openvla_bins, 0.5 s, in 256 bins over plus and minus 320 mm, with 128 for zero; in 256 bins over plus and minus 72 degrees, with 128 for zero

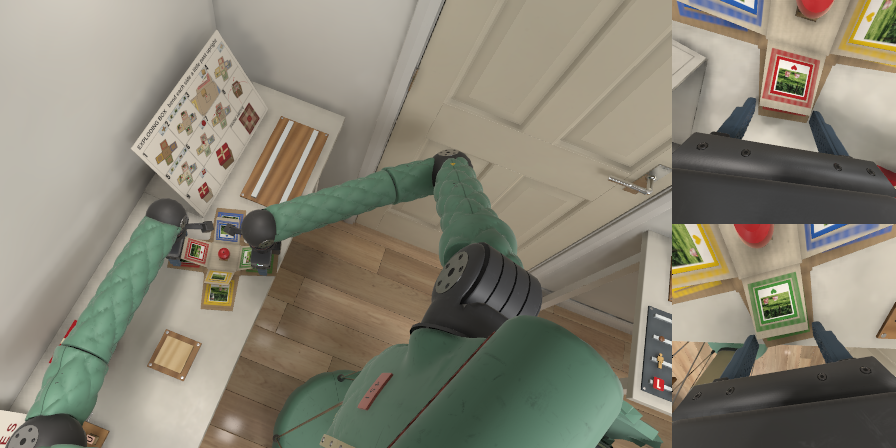R -192 91 1287, -8 38 92, 7 -92 39, 76. L -419 64 1268, -16 38 91, -8 92 -39, 76. Base. Camera 2076, 12 -38 -92

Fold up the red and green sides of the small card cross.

130 128 128 128 126 129 92 126 128 128 128 131 127 92 128 128 128
